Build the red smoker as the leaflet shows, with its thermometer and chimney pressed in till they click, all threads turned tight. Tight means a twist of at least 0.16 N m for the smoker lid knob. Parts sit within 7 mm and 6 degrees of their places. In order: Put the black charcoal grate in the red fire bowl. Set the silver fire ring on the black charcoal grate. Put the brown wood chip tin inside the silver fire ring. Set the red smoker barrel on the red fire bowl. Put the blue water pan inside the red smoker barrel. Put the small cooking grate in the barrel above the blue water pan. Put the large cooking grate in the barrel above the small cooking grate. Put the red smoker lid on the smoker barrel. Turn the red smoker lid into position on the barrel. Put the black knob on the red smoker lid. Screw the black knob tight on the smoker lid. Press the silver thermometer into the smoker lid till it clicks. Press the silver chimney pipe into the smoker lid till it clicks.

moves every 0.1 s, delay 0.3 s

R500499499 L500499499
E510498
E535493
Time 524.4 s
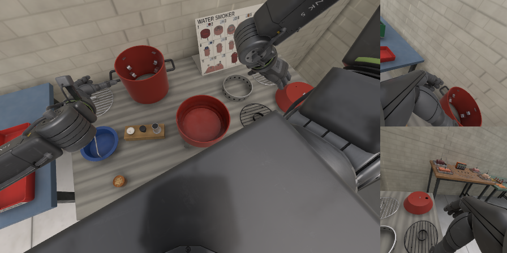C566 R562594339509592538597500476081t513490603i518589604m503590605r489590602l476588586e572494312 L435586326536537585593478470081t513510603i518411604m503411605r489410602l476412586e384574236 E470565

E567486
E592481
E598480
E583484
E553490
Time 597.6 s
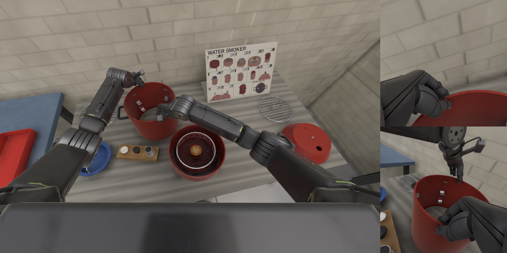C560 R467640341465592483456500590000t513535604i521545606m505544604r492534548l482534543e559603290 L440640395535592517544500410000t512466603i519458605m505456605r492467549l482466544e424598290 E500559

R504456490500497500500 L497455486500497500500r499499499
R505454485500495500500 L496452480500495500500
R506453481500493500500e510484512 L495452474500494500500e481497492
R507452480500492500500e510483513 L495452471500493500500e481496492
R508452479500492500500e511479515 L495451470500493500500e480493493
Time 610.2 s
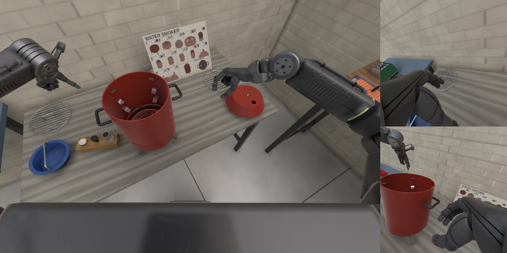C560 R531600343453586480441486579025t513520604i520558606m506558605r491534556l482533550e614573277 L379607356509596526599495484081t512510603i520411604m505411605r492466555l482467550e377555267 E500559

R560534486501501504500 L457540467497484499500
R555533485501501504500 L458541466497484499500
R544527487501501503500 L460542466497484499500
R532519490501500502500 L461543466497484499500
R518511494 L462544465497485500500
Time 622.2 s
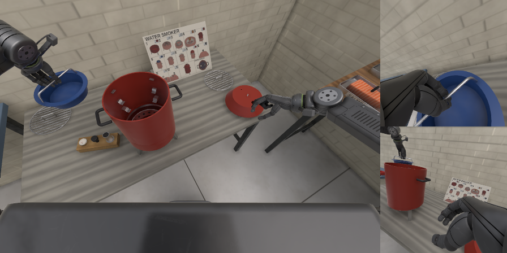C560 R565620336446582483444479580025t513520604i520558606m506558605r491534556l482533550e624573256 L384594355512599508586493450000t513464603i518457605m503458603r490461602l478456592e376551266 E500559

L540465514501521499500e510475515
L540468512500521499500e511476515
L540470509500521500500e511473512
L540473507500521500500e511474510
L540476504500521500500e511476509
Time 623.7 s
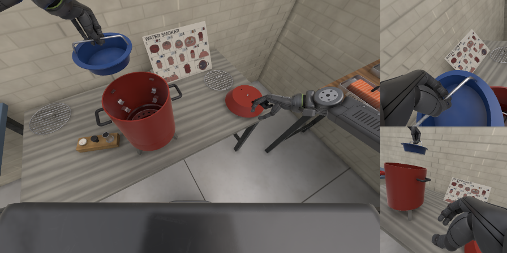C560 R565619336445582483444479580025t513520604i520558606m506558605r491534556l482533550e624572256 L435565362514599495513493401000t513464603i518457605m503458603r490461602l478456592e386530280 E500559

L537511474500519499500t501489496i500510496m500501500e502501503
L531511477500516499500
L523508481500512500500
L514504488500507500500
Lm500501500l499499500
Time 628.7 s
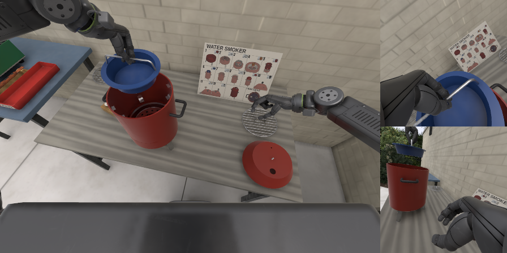C560 R565619336445582483444479580025t513520604i520558606m506558605r491534556l482533550e623572256 L456571349511599490475493403000t513466605i519457606m503460604r490461602l477456591e387531282 E500559

L496520500497505500500t502486495i499513495m501502499
L497534500498505500500
L498546500
L499552499
L500554498t502485494i499510496e500518505
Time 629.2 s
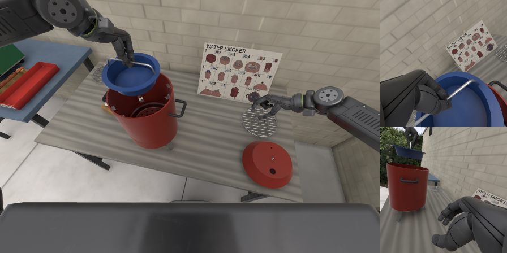C560 R565619336445582483444479580025t513520604i520558606m506558605r491534556l482533550e623572257 L456575349511599487471491405000t513466605i518457606m504460604r490461602l477455591e387532282 E500559

L500554498e502517506
L500554498e503519507
L500554498e503521507
L499550498e503519506
L499541498e504516506
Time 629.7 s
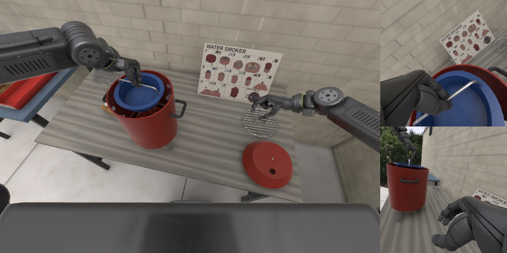C560 R565619336445582483444479580025t513520604i520558606m506558605r491534556l482533550e623572256 L455600350510599487470490405000t513467605i519458605m504460604r490461602l477455591e387542284 E500559

L499528499e505511506
L500515499
hold
L500500498
hold
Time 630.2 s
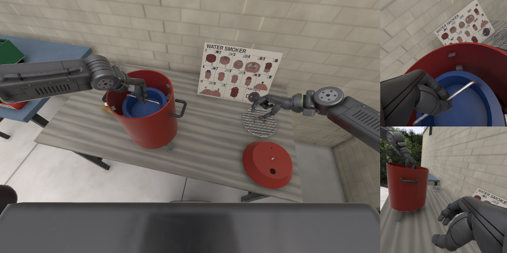C560 R565619336445582483444479580025t513520604i520558606m506558605r491534556l482533550e624571256 L455615349511599487470490405000t513467605i519458605m504460604r490461602l477454591e388547286 E500559

hold
L499499499500497500500
L499501499500495500500
L500504499500494500500
L500506499500495500500
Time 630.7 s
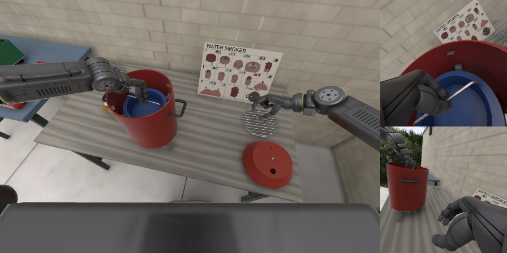C560 R565619336445582483444479580025t513520604i520558606m506558605r491534556l482533550e624571256 L455616349511599487470491405000t513467605i519458605m504460604r490461602l477454591e388548287 E500559

L500509499
L499511499
L499513499
L499515498
L500518498t503484494l501500500
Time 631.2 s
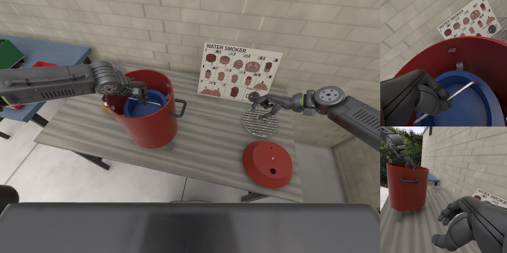C560 R565619336445582483444479580025t513520604i520558606m506558605r491534556l482533550e624571256 L455619349511599487476490403000t513467605i519458605m504460604r490461602l477454591e388549287 E500559

L500520499
L500519499
L500515499r500502499l499500500
L500512499
L499509499
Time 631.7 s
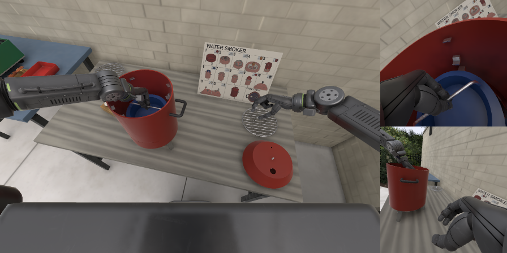C560 R565619336445582483444479580025t513520604i520558606m506558605r491534556l482533550e624571256 L455627349511599487476490403000t513467605i519458605m504460604r490461602l478454592e389552288 E500559

L499506499
hold
hold
hold
Lt501491497i498505498r500501499
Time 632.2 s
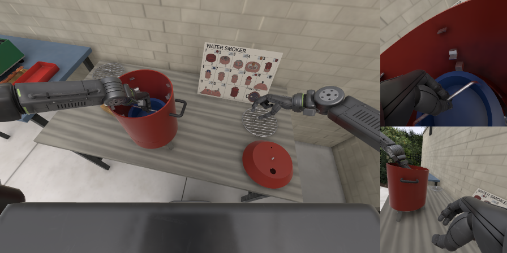C560 R565619336445582483444479580025t513520604i520558606m506558605r491534556l482533550e624571256 L455632350511599487476490403000t513467605i519458605m504461604r489461602l477454592e390556289 E500559

Lt500501500i500499500m500500501r500501500
Lm500499500r500499500l500499500
L500500498t500501500i501498501m500498500r500498500l500498500
Lt500501500i500497501m500497500r500497500l500497500
Lt500502499i500496501m500496500r500496500l500496500
Lt500507499i500488500m500491500r500487501l500493500
Lt500505500i499488501m500491501r500489500l500494500
Lt500502500i499491500m500493501r500492500
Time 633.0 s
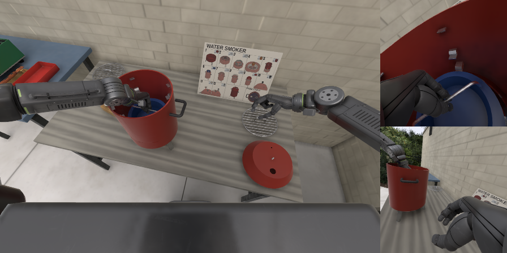C560 R565619336445582483444479580025t513520604i520558606m506558605r491534556l482533550e624571256 L455632349511599487476490403000t513470605i519456606m504458604r489459602l477452592e390556289 E500559

Li499499499m499496501
hold
hold
R502502501500502499500t500495500i500505500m500505500 L499494499t500504500i500496500m500495500r500495500l500496500
R506506505500504498500t500490500i500511500m500510500 L499485499t500507500i500493500m500493500r500493500l500493500
R513512511500509496500t500485500i500515500m500515500 L499471499e497483498
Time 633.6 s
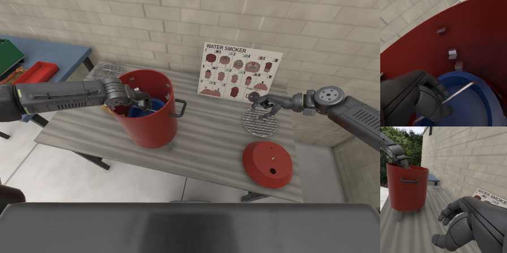C560 R565619336445582483444479580025t513520604i520558606m506558605r491534556l482533550e624571256 L455632349511599487476490403014t513474605i518447606m503448605r489447602l477445592e390556289 E500559

R520519518499514494500t500483500i500517500m500517500 L500455499
R526524523499518492500t500482500i500517500m500517500 L500442499
R529528527499520490500t500484499i500515499m500516500 L500434499
R530529529499521489500t500490498i500509498 L497432499500500499500
R531530529500522489500 L492431500500500498500e492475487
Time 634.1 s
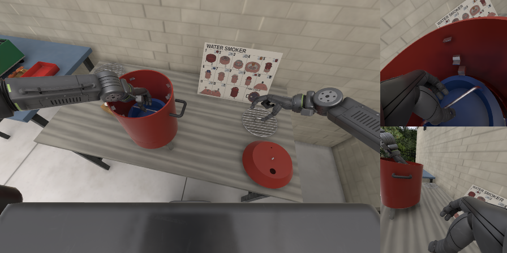C560 R570624340448584488452482586062t513503605i520577606m506577606r491534556l482533550e623573257 L455622349511599488476491403027t513481605i518441606m503441605r489440602l477438592e388549287 E500559

R531530530500523489500 L479438502501500496500e487479479
R531530529500523489500 L461448504503500493500
R531530530499523489500 L446458506505499489500
R530529530499522489500 L437465507506499485500
R529529530500522489500 L436472507507499483500
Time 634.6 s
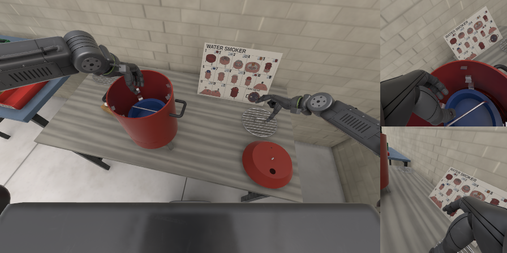C560 R582636352458591500476489596081t513490603i520587605m506590606r491534556l482533550e621575261 L453597350513598488477492403028t513481605i518440606m503441605r489440602l477438592e385541282 E500559

R529529529500521489500 L439478507508499480500
R526526525500519491500 L446485506509498479500
R521520520500515493500 L454490505509498479500
R515513513500510495500 L464495503508498482500
L474497502506499486500
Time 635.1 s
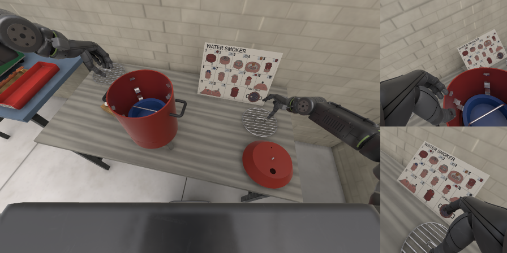C560 R595648365473596509506492600081t513490603i520588605m506590606r491534556l482533550e616580269 L430582354534594496477505403028t513481605i518440606m503441605r489440602l477438592e376544265 E500559

L484499500504499491500
hold
L498500499
hold
hold
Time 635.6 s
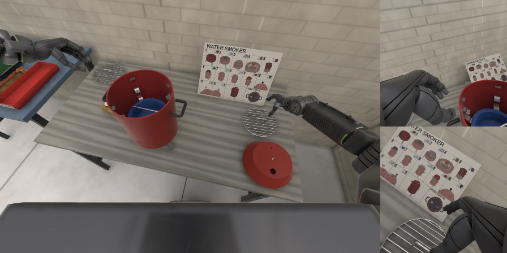C560 R601654371481597512519492598081t513490603i520588605m506590606r491534556l482533550e611583274 L416579356556583506482519404028t513481605i518440606m503441605r489440602l477438592e373548257 E500559

hold
hold
R499499499
L501499499
hold
L501499499
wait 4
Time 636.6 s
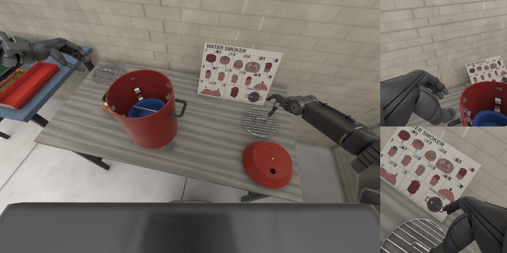C560 R601654371481597512519491598081t513490603i520588605m506590606r491534556l482533550e611583274 L415579356557582507483520404028t513481605i518440606m503441605r489440602l477438592e373548257 E500559

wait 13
Ri499501499m499500499r500498510l500500502
Ri498501499r499507531l501499518
Rm498500500r498536545l498517537
Rr498550535l493546535
Rr499546514l493551517
Rr500523500l496537498
Rr500511498l500514495
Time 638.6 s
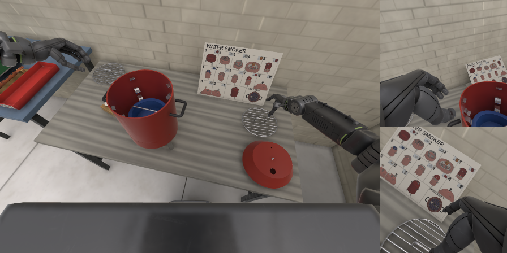C560 R601654371481597512519491598081t513490603i518586605m504590605r490553598l482539581e611583274 L415579356557582507483520404028t513481605i518440606m503441605r489440602l477438592e373548257 E500559

Rl501507497
hold
hold
hold
R499502499 L500502499
R499509499e499508503 L500509499e500507501
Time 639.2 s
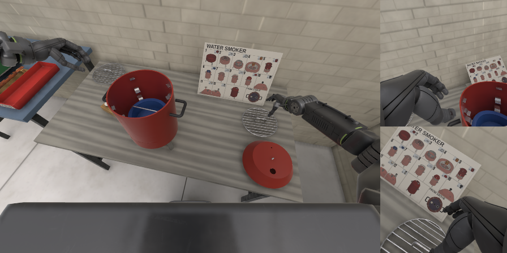C560 R601654371481597512519491598081t513489603i518585605m503590605r489589602l477587586e611583274 L415579356557582507483520404028t513481605i518440606m503441605r489440602l477438592e373548257 E500559

R500519499e499517503 L500518499e500517501
R500527499e499525502 L501526499e500525501
R501530499e498529502 L501530499e500528501
R500530499e498529502 L501529499e500528501
R500524499e500527500 L500524498e500527501
R500515499e501519500 L500515498e500520501
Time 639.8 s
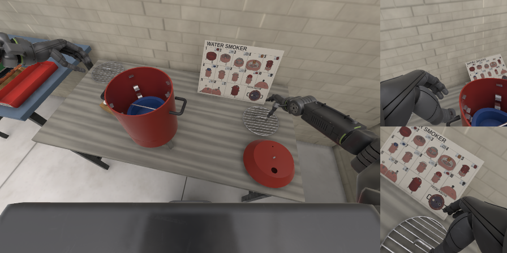C560 R601655371481597512519491598081t513490603i518586605m503590605r489589602l477587586e611584275 L415580356557582507483520404028t513481605i518440606m503441605r489440602l477438592e373549257 E500559

hold
hold
hold
hold
hold
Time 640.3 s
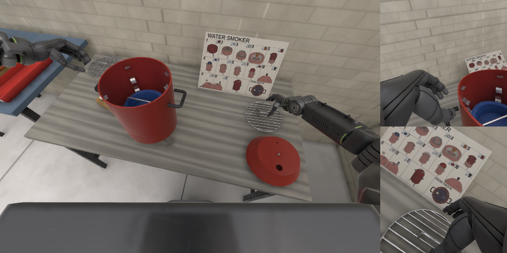C560 R601654371481597512519491598081t513490603i518586605m503590605r489589602l477587586e611583274 L415579356557582507483520404028t513481605i518440606m503441605r489440602l477438592e373548257 E500559

hold
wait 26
R500505499t500510502i500496501m500496500r500496500l500496502
R501512499t500515502i500490501m500490500r500491500l500492504
R501519499t500516501i500490500m500488500r500489500l500490505
R501523499500500499500t500511500i500493499m500488500r500489500l500488503
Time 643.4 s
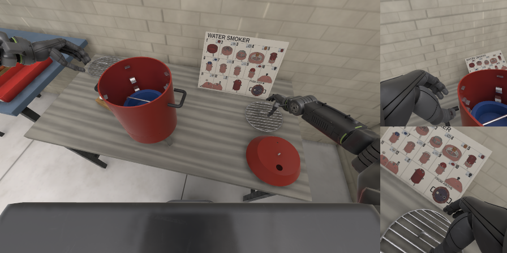C560 R601654371481597512519491598081t513490603i518587605m503590605r489589602l477587586e611583275 L415579356557582507483520404028t513481605i518440606m503441605r489440602l477438592e373548257 E500559

R501522499t500510500i500493499m500488500r500489500l500488501
R500519499i500489500m500488500r500489500l500490500
R500515499t500506500i500489500m500489500r500489500l500497500
R500512499i500495500m500495500r500495500l500498500
R500508499t500503500i500496500m500496500r500496500
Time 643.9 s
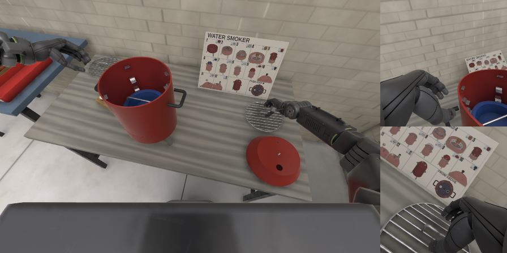C560 R601663371481598512519491598049t513510605i518572605m504571605r489572602l477568592e607586277 L415579356557582507483520404028t513481605i518440606m503441605r489440602l477438592e373548257 E500559

Rm500499500
Rt500507498i500494499m500497499
R500499499t500502500i500498500m500499500
Ri500501500
Rm500501500
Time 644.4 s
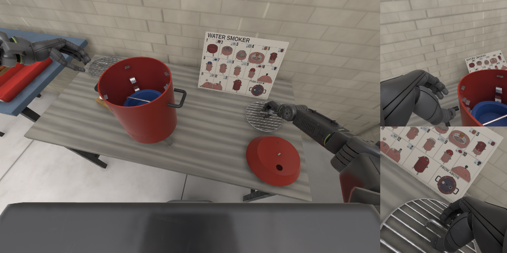C560 R602667371482598512519491598035t513515605i518562606m504563605r489563603l477565592e604589278 L415579356557582507483520404028t513481605i518440606m503441605r489440602l477438592e373548257 E500559

Rt500505500i500495500m500495500r500494500l500495500
Ri500495500
Rt500505500i500495500m500495500r500494500l500495500
Rt500505500i500495500m500495500r500494500l500495500
Rt500504500i500495500m500495500r500494500l500495500
Rt500504500i500494500m500495500r500494500l500495500
Rt500505500i500494500m500495500r500494499l500495500
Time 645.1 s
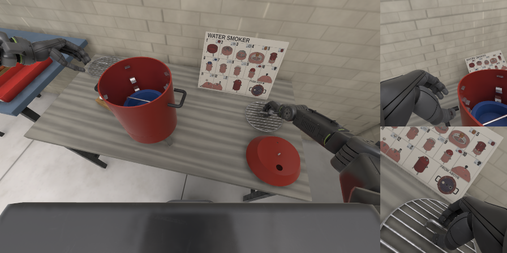C560 R602667371482598512519491598022t513522605i518557605m504557605r489557603l477560592e604589278 L415579356557582507483520404028t513481605i518440606m503441605r489440602l477438592e373548257 E500559

Rt500505500i500494500m500495500r500494499l500495500
Rt500505500i500494500m500495500r500494500l500495500
Rt500505500i500494500m500495500r500495500l500495500
Rt500505500m500495500r500496500l500495500
Rt500504500i500497499m500497500r500497500l500495500
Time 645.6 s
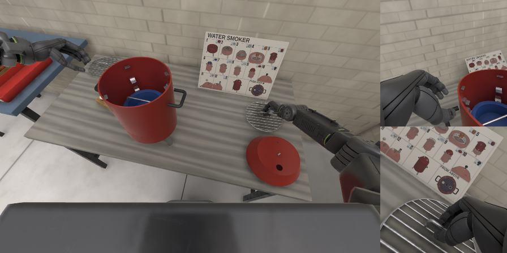C560 R602667371482598512519491598007t513529605i518548606m504549605r489548602l477552592e604589278 L415579356557582507483520404028t513481605i518440606m503441605r489440602l477438592e373548257 E500559

Rt500506497i499494498m500499499r500496500l501494500
Rt501513494i499492496m500499498
Rt502518492i499491496m500498498
hold
Rt502518493i499491497m500498500r500498500
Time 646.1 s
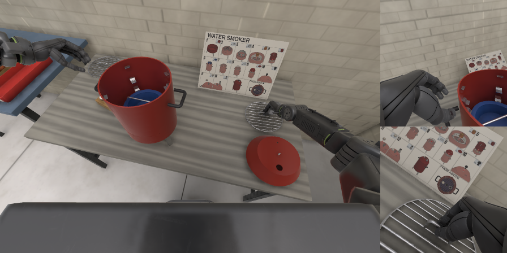C560 R602667371482598512519491598000t513532605i518544606m504543605r489541602l476544592e604589278 L415579356557582507483520404028t513481605i518440606m503441605r489440602l477438592e373548257 E500559

hold
Rl500499499
Rt502514495i500492497r501497499
Rt501511496i500493497m500501500r501498499
Ri499492497
hold
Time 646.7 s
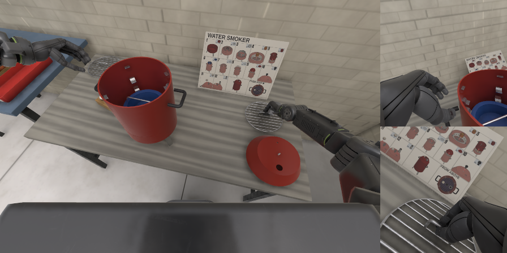C560 R601667371482598512519491598000t513534604i517543606m504541604r489539603l477542592e604589278 L415579356557582507483520404028t513481605i518440606m503441605r489440602l477438592e373548257 E500559

R499497499l501500500
hold
hold
hold
R500493499
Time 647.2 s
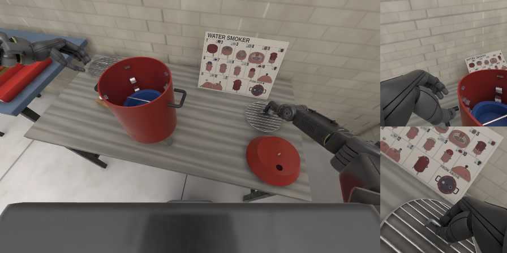C560 R601667371482598512519491598000t513534604i517544606m504542604r489538602l476541591e604589278 L415579356557582507483520404028t513481605i518440606m503441605r489440602l477438592e373548257 E500559

R500487498
R500478498
R499470498
R490463499500499500500t501513495m500499499
R480460500500498500500t501515494i500490496
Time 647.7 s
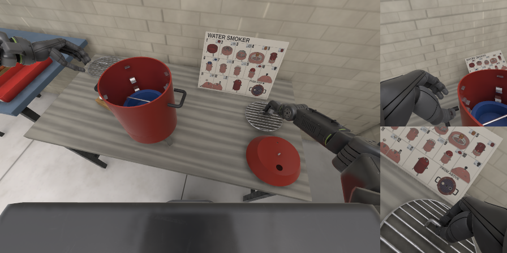C560 R601665371482598512519491598000t513534604i517544606m504542604r489538602l477541591e605588277 L415579356557582507483520404028t513481605i518440606m503441605r489440602l477438592e373548257 E500559

R468458501500497500500t501516494i499489496m500498500r501498499
R460459501500496501500m500499500
R455459501500495501500e504489503
R454460501500495500500e501490506
R454461500500495500500e499491508
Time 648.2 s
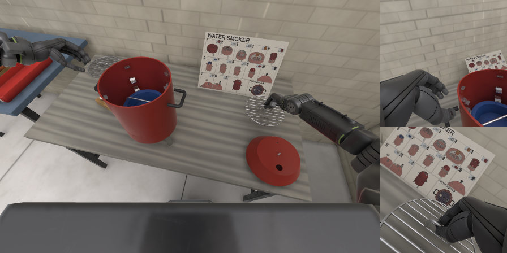C560 R594650371482598512517492598000t513535604i517544606m504541604r490538602l477541591e612582274 L415579356557582507483520404028t513481605i518440606m503441605r489440602l477438592e373548257 E500559

R454461500500495500500
R454461500500495501500
R454460501500495501500
R454460501500495500500l500501500
R454460501500495500500
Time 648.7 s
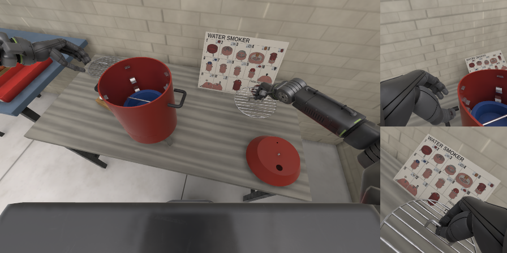C560 R575634372481598510510491599000t513534604i516544606m504541604r490538602l477541591e612579277 L415579356557582507483520404028t513481605i518440606m503441605r489440602l477438592e373548257 E500559

R454460501500495500500
R454461501500495500500
R454461501500495500500e483491524
R454461501500495500500
R454460501500495501500
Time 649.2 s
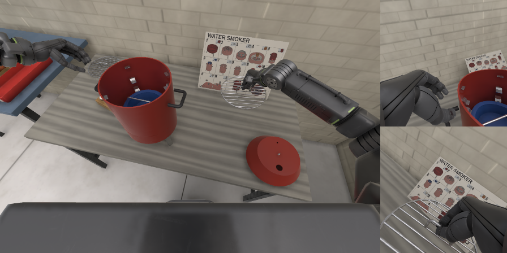C560 R555618373480598509503492600000t513534604i516544606m504541604r490538602l476542591e607577284 L415579356557582507483520404028t513481605i518440606m503441605r489440602l477438592e373548257 E500559

R454460500500495501500
R454460500500495501500
R454460500500495500500
R454460501501496500500e470483526
R454460501501496500500e472474525
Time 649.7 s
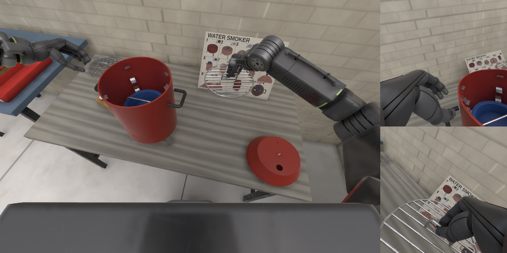C560 R538603374479598507497492600000t513534604i516544606m504541604r490538602l476542591e600573293 L415579356557582507483520404028t513481605i518440606m503441605r489440602l477438592e373548257 E500559

R455461501500495500500e473465524
R455461500500495500500e471462523
R455460500500495500500e471457520
R455460500500495501500e469460517
R456461500500495501500e467459515 Le501500502
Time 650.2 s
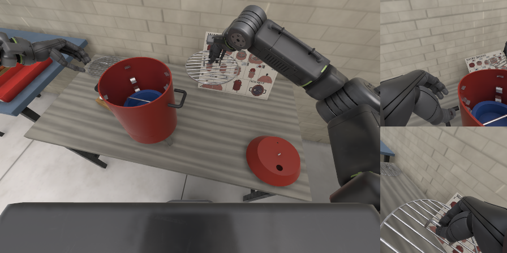C560 R518587375479598506490491599000t513534604i516544606m504541604r490538602l476542591e589565303 L415579356557582507483520404028t513481605i518440606m503441605r489440602l477438592e373548257 E500559

R459463500501496500500e465465512
R466469500501497500500e470474508
R475476500501497500500
R485485499
R494491499
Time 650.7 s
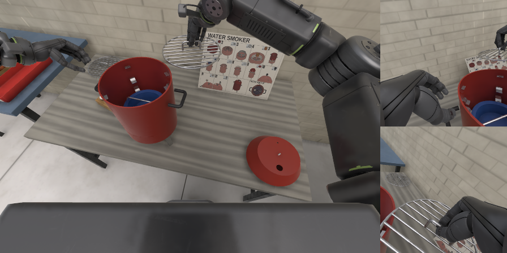C560 R499572375478598504483492598000t513534604i516544606m504541604r490538602l476542591e576548310 L415579356557582507483520404028t513481605i518440606m503441605r489440602l477438592e373548257 E500559

hold
hold
hold
hold
Rt503516494r500499499
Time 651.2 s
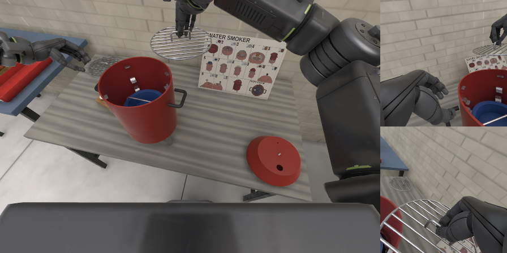C560 R492565376478598505480491598000t513534604i516544606m504541604r490538602l476542591e569543312 L416579356557582507483520404028t513481605i518440606m503441605r489440602l477438592e373548257 E500559

L501499499
R503500498
hold
hold
hold
hold
